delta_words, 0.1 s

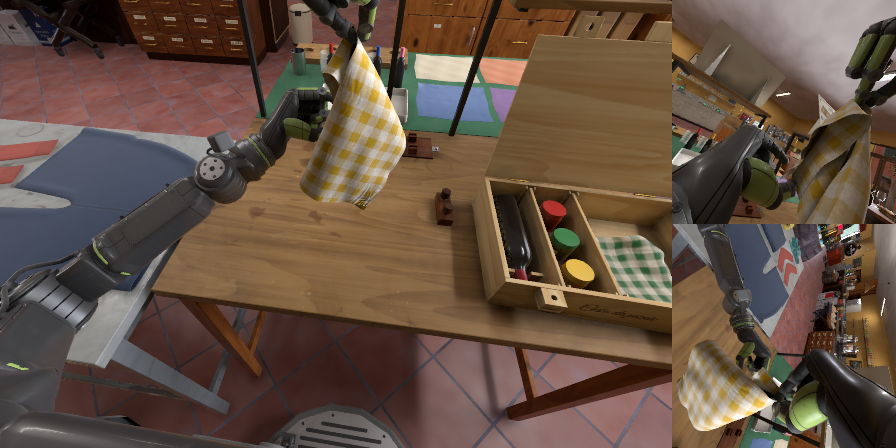R 16 121 397, 32 81 49, -91 12 40, 0, tips 14 31 123, 18 43 123, 6 45 62, -10 43 56, -22 42 51. L 8 258 453, 99 6 9, 4 53 -85, 12, tips 15 -27 124, 16 -66 125, 6 -44 74, -10 -40 66, -21 -39 59. Base. Head 8 50. Camera 533, 0 77 64, 100 0 0

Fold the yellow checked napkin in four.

R right 0t503517495i504485492m500500500r500500500l501499500 L right 0 open 1t500500500i500500500m500500499r500500499l500500500 B500500500 E500500
